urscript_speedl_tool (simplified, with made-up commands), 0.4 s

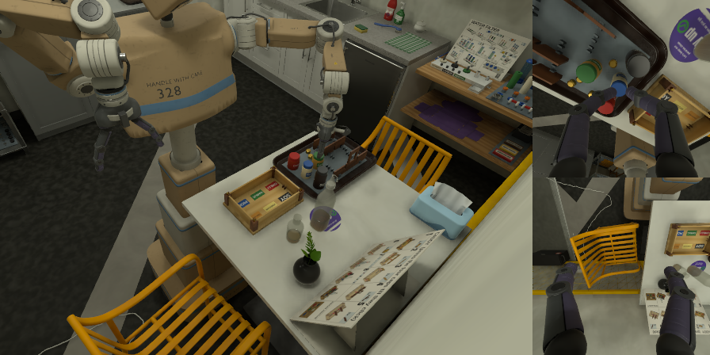R -286 541 583, 0 100 0, 78 0 62, 126, tips 0 -74 146, 0 74 147. L 262 838 957, 0 100 3, -20 3 -98, 12, tips 0 15 146, 0 -14 146. Base. Camera 1947, 5 72 69, 100 -6 0

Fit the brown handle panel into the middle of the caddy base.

right: speedl(in_tool([0.000, 0.000, 0.000, 0.00, 0.00, 0.00]), a=5)
right: rq_move(0)
right: set_thumb([0.000, 0.000, 0.000])
right: set_index([0.000, 0.000, 0.000])
left: speedl(in_tool([0.121, -0.082, -0.031, -0.02, -0.02, -0.72]), a=5)
left: rq_move(230)
left: set_thumb([0.000, 0.000, 0.000])
left: set_index([0.000, 0.000, 0.000])
set_base([0.000, 0.000, 0.000])
